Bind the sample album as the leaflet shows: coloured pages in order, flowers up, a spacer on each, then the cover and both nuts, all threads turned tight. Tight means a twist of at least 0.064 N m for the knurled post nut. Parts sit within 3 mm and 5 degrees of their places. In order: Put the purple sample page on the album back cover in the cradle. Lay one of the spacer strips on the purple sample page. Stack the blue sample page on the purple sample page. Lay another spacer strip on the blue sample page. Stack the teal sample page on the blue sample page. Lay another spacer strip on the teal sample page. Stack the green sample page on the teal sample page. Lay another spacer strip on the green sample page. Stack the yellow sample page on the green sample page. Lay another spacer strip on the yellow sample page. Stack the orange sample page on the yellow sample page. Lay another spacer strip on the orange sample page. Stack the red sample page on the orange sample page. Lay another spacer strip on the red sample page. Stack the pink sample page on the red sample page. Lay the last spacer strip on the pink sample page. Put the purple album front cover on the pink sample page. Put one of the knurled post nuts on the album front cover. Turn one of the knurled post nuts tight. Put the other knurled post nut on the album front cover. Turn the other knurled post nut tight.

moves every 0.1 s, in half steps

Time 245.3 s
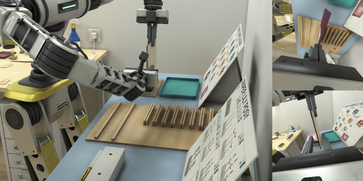C521 R510599562522500598598500478028e453563463 L514585577494597475597500478002e512534663

R506500523
hold
hold
hold
R500500500500500500472
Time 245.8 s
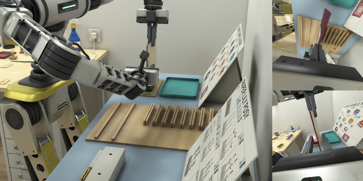C521 R510599564522500597597500478026e454564465 L514585577494597475597500478002e512534663

hold
hold
hold
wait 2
L500500500500500500540
L500500500500500500540
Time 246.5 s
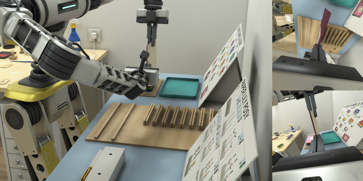C521 R510599564522500597597500478002e454564465 L514585577494597475597500477016e512534663

L500500500500500500540
L500500500500500500528
hold
hold
R500500503 L500496500
